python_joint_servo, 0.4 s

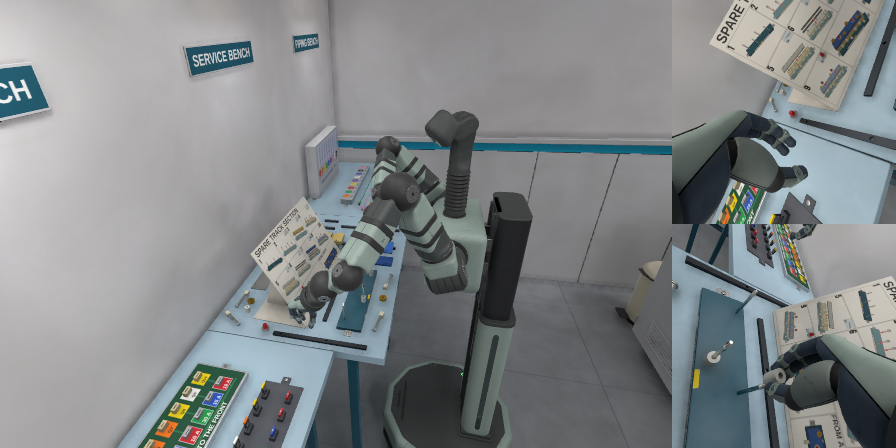R joints 134 13 71 128 45 7 -17, 366 57 106, 0 0 -100, 70 71 -1, 7, tips 13 31 104, 20 53 105, 6 48 105, -8 36 47. L joints 159 9 -51 115 -52 -21 -45, 427 372 149, 0 0 -100, -90 44 0, 23, tips 12 -22 105, 20 -57 105, 6 -57 105, -9 -34 55. Torso joints 671. Base. Camera 122 1047 842, 25 -84 -48, -97 -26 -6
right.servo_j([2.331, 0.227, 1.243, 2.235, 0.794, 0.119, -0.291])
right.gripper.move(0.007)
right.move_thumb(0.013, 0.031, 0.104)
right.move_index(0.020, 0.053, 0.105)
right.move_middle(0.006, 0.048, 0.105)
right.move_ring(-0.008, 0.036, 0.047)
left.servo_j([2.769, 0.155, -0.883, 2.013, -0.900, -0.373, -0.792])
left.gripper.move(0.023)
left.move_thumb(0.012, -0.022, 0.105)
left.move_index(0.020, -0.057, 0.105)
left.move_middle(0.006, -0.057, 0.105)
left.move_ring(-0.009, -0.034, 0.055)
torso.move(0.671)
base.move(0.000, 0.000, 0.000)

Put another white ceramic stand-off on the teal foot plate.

right.servo_j([2.302, 0.229, 1.214, 2.252, 0.777, 0.174, -0.312])
right.gripper.move(0.000)
right.move_thumb(0.015, 0.042, 0.100)
right.move_index(0.018, 0.044, 0.102)
right.move_middle(0.005, 0.045, 0.104)
right.move_ring(-0.008, 0.035, 0.047)
left.gripper.move(0.022)
left.move_thumb(0.012, -0.021, 0.105)
